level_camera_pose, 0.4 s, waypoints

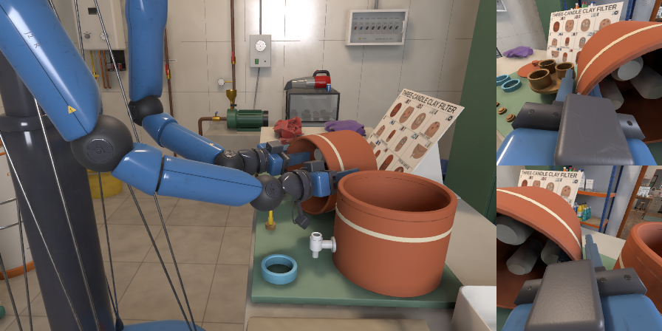R 231 284 738, 89 0 45, 43 -26 -86, 24. L 148 284 904, 89 0 45, 43 26 -86, 24. Base. Camera 1223, 0 33 94, 100 1 0
R558571435589500545543474414024 L537571476589500545543526414024 B500500500

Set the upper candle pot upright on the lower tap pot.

R558571435589500545543474414000 L537571476590500545543526414000
